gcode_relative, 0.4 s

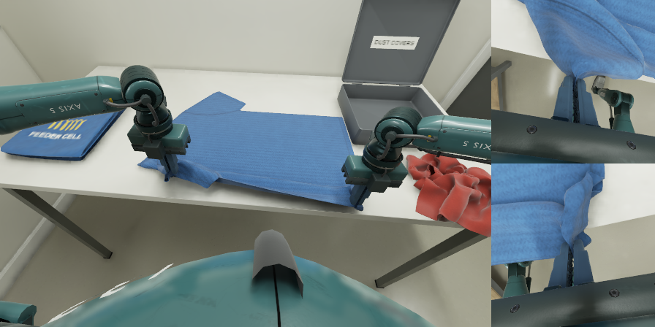R 422 -236 861, -11 0 -99, 1 -100 0, 4. L 429 221 918, -1 1 -100, 0 -100 -1, 4. Base. Head 6 49. Camera 107 8 1323, 66 7 -75, 10 -99 0

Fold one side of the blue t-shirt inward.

T1 G91 G1 X18.3 Y-0.1 Z0.6 A0.0 B4.6 C0.0 S5.5
T2 G91 G1 X35.4 Y0.3 Z-0.7 A-0.3 B2.6 C0.1 S0.0
